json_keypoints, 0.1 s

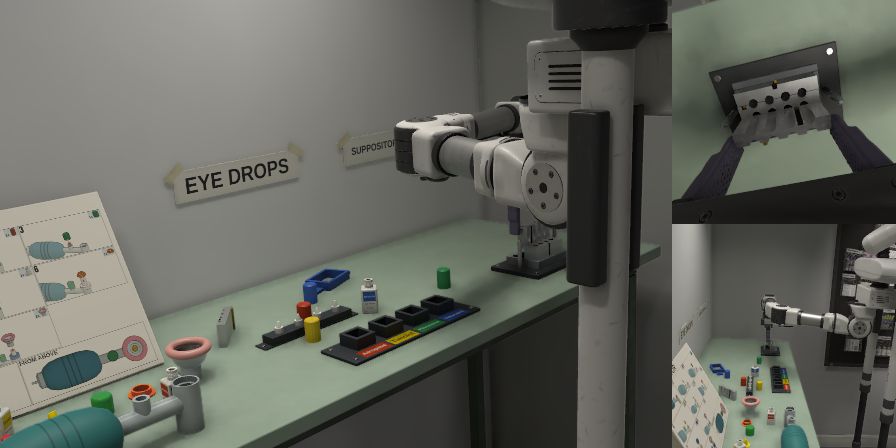R 632 -460 84, 0 1 -100, -1 100 1, 89. Base. Camera -300 870 485, 73 -64 -23, -67 -74 -8
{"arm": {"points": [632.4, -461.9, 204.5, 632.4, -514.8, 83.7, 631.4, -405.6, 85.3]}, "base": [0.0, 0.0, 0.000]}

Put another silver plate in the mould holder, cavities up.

{"arm": {"points": [632.5, -461.9, 199.5, 632.4, -509.3, 78.8, 631.5, -411.1, 80.2]}, "base": [-0.1, 0.0, 0.000]}
